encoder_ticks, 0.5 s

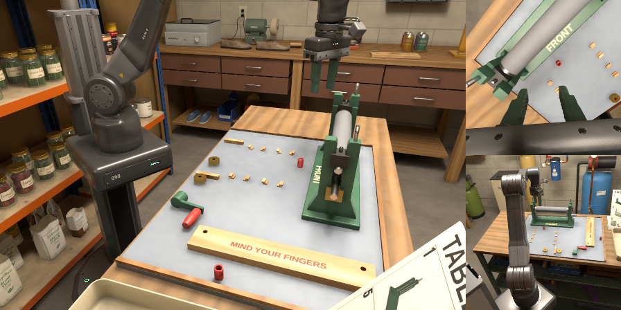R joints -43 43 52 0 85 -129, 551 371 237, 0 1 -100, -13 -99 -1, 45. Torso joints 470. Base. Camera 1025 -314 468, -68 56 -47, 64 77 -1
1558,2535,2637,2052,3018,576,45,470,0,0,2048

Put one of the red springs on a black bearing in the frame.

1587,2554,2833,2051,2807,779,45,470,0,0,2048
